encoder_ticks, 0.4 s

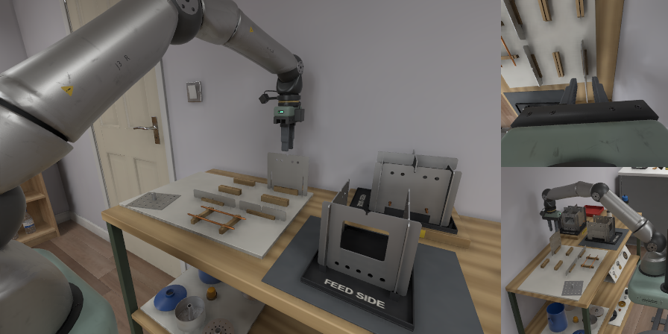R joints 3 45 -9 62 6 75 -102, 682 -85 162, -1 0 -100, 100 2 -1, 28. Torso joints 507. Base. Camera 36 -361 304, 81 52 -29, 54 -84 -2
2081,2555,1947,2751,2118,2896,885,28,507,0,0,2048

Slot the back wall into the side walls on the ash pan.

2083,2558,1951,2777,2119,2859,878,23,507,0,0,2048
